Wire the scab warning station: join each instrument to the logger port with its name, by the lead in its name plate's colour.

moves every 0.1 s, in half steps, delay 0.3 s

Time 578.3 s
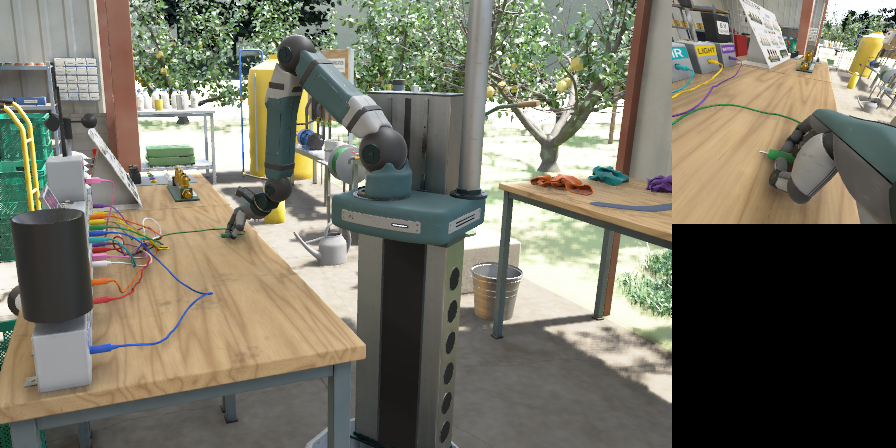C515 R422623665445581482469500595002t518534606i518558608m506544567e475495640

Rt500504498m500501498
R500500500t500502499i500498499
Rt500501499m500499501
Rm500499502
Rm500499503
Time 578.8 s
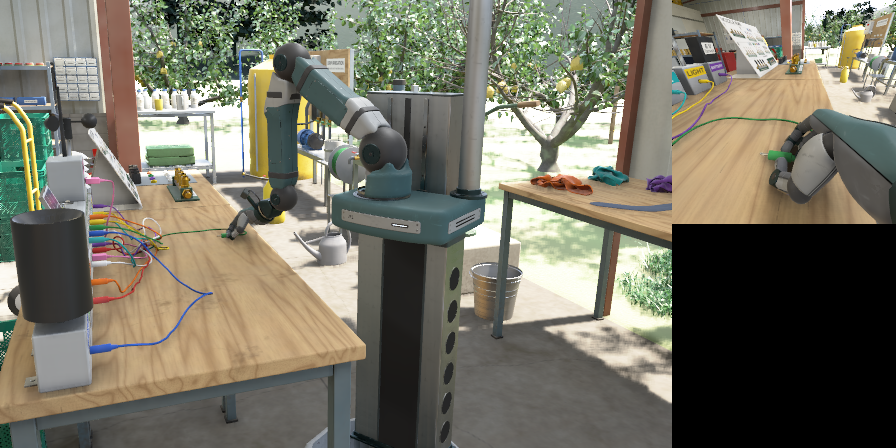C515 R421623665433572484477500597002t517534606i519557607m506545564e472499642

hold
R500496500t501503499i501496499m500500502
R500476500t501507496i502492496
R499452497499500502500t501513494i502488493m500500499
R500428481492502502500t501514492i502487492m500500498
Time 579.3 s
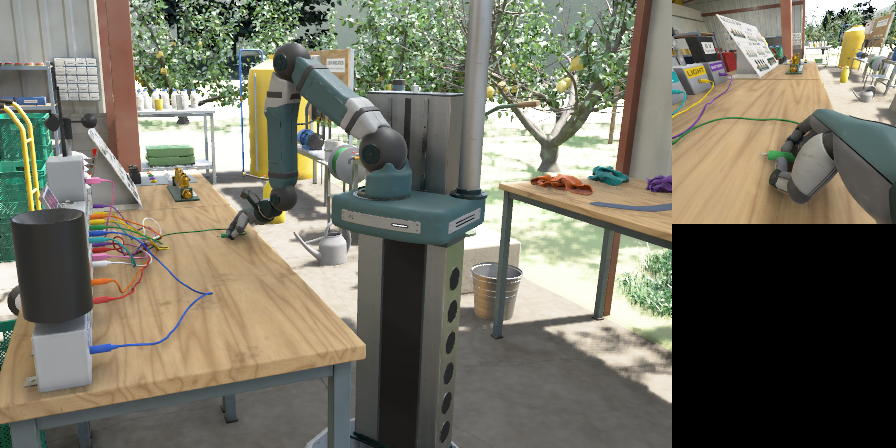C515 R421623665433572484477500597002t518534606i518557608m506544566e472499642

R500418460483504504500t501515492i502486492m500500497
R499420435476504504500
R496434414469504504500t502516491i502485490m500501498
R483454401468500501500t502519488i503482487
R470470395469496499500t503522486i504480485
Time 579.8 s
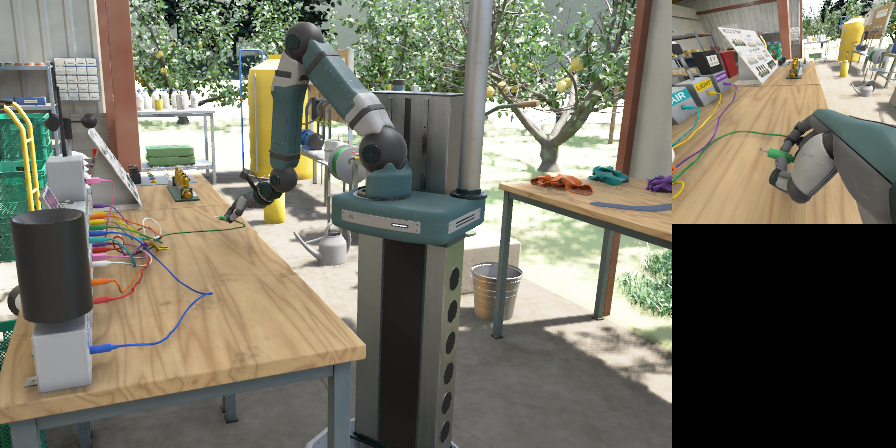C515 R421607660431570480478507597001t518534606i520557608m506544565e481487635

R463484392472492499500t504525483i505478482
R459490390475492498500t504527481i506476480
R460496386476490496500t504529478i507474477
R463498385477490495500
R465498384480488494500
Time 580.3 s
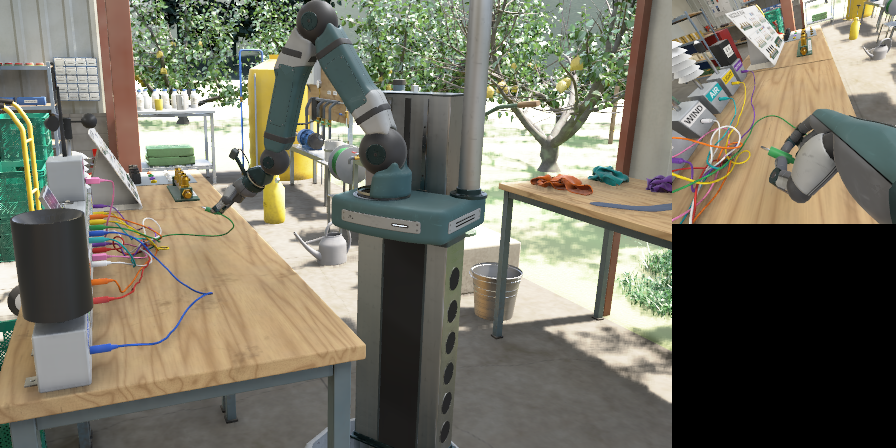C515 R416598635432562461477532592000t518535606i519556608m506545563e489476619

R471498383481488492500
R476500382481490492500
R483500379482490491500
R490500379483490489500
R496498381485490490500
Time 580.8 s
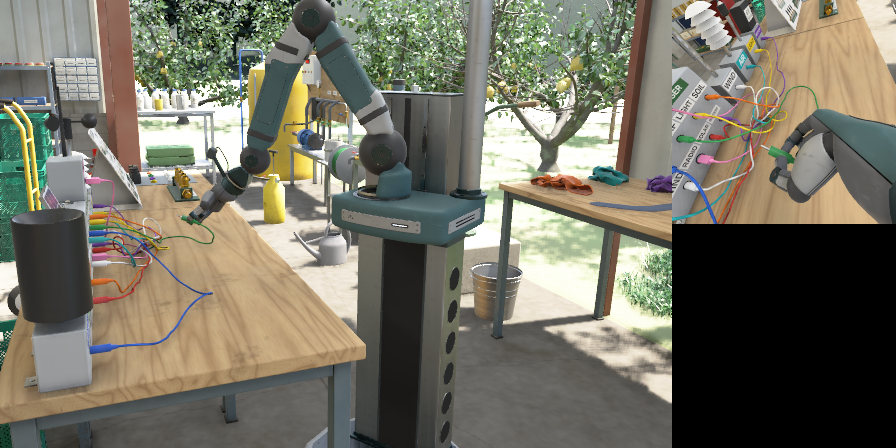C515 R408597606439557445471549583000t518536606i518557608m506545563e488476608

R502498380485490490500
R507498378486490489500
R514498380487492487500
R516500379487492487500
R515502381489492488500
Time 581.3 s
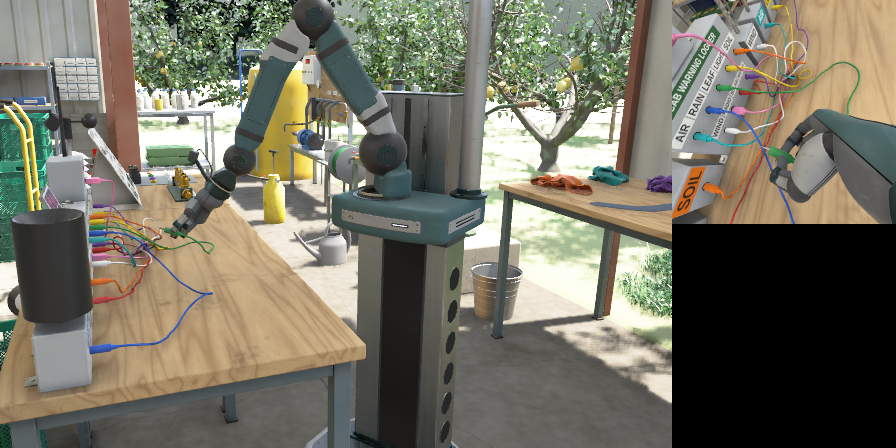C515 R407597577448553433470562573000t518536606i518557608m506545563e488476598

R515504381490494486500
R514506380490494486500
R512508379492494487500
R509514380494496487500
R505520382494498487500
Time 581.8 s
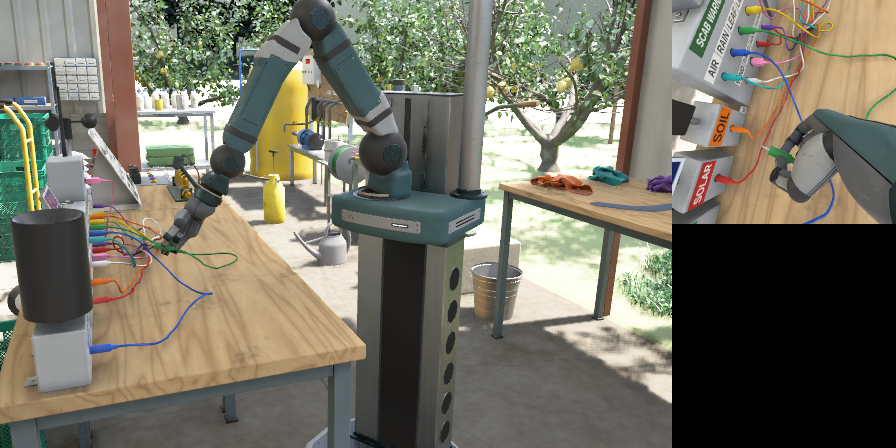C515 R411597547458552425474572564000t518536606i518557608m506545563e488477588

R500524383494498487500
R496528385496498488500
R496532388498500489500
R498536394497500491500
R493538412497502493500t503527479i507473476
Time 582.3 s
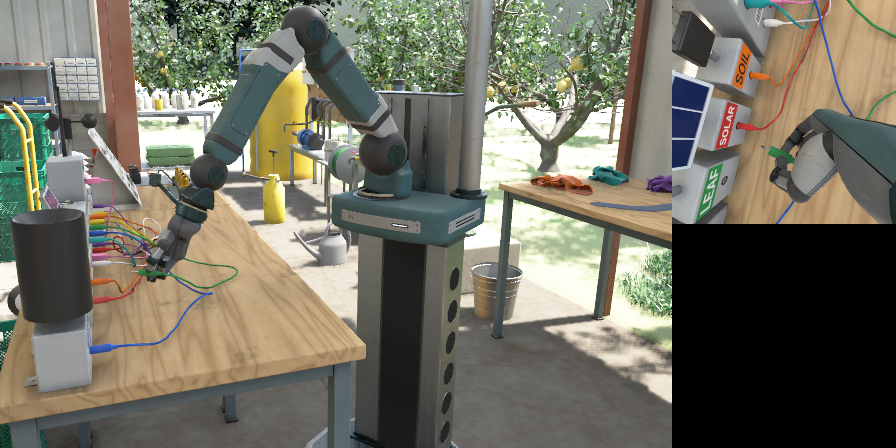C515 R412601518466552422482578560000t518536606i518557608m506545563e485484574

R481538433499502494500
R472536458499502497500
R472530477t503526480i507474477m500500499
R482518491t503523484i506476481m500501498
Rt502520487i505479484m500501497
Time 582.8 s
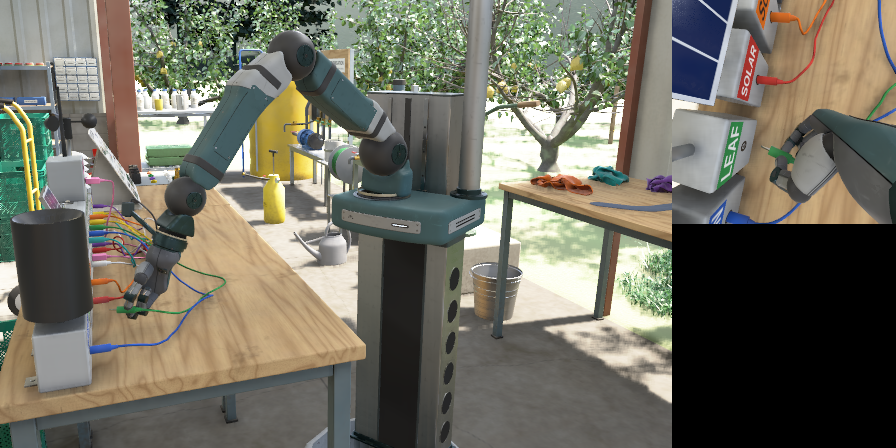C515 R409611495469554421488580559000t518536606i518557608m506545563e479497560

R499500502t501516490i504482487
Rt500513493i503485490m500500499
Rm500499501
hold
hold
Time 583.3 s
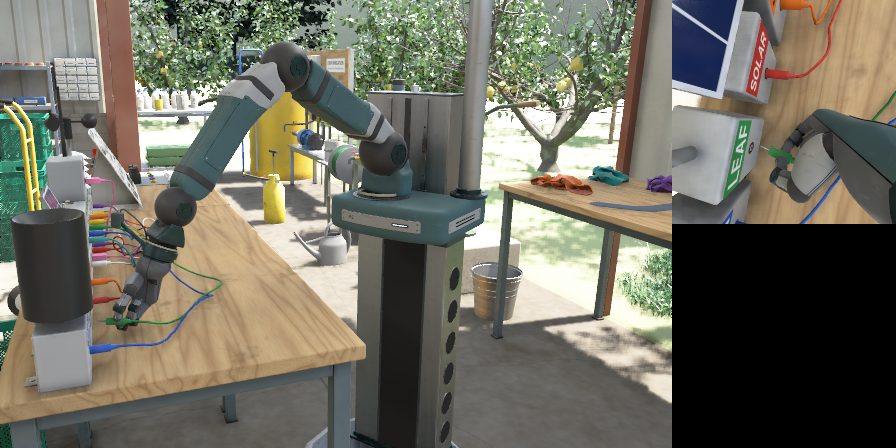C515 R406614493469553421488580559001t518536606i519557608m506546560e476502558

R498500499502496501500
R496500499502492504500
R494500498504488505500
R494500498504488505500
R494498498504488505500
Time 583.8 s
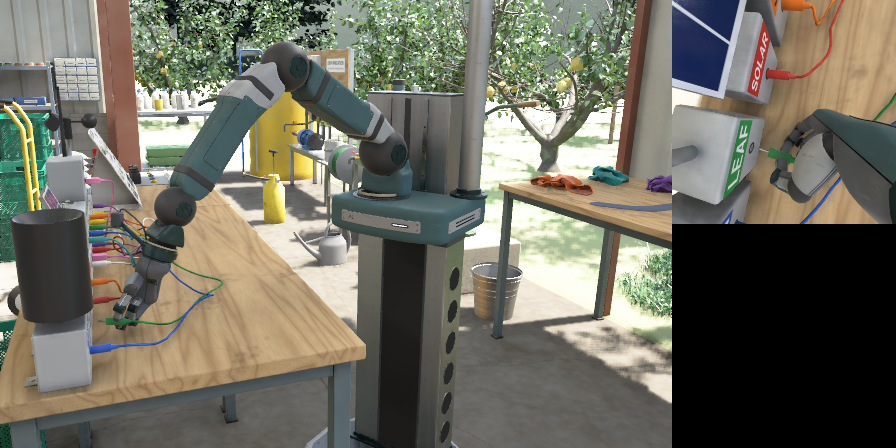C515 R405614493470554421487580559001t517535607i519556608m506545561e476502558

R494498498504490505500
R492500497
R492502497
R492500497499500502500
R492498497
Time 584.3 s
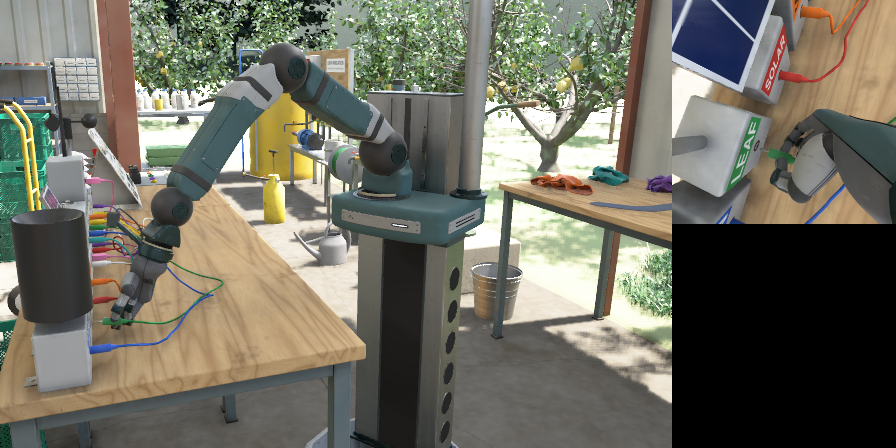C515 R404614493476555420477577560001t517535607i519556608m506545561e475503558

R491498499
R491496499500502500500
Rt504517490i503483488m500500501
Rt505520487i504480485
R496498499500500500500t506523485i505478482
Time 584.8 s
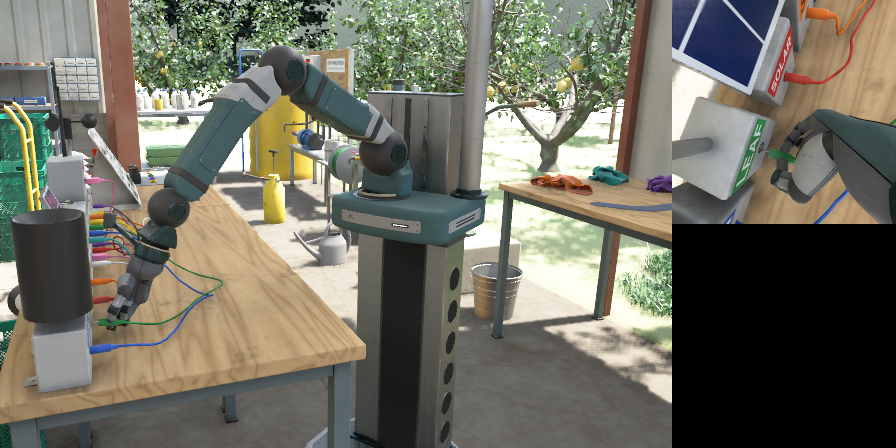C515 R402614492476555420477577560001t516535607i519557608m506545561e474504558

Rt506525483i506476480
Rt506527480i507474477
Rt506528479i507474476
hold
hold
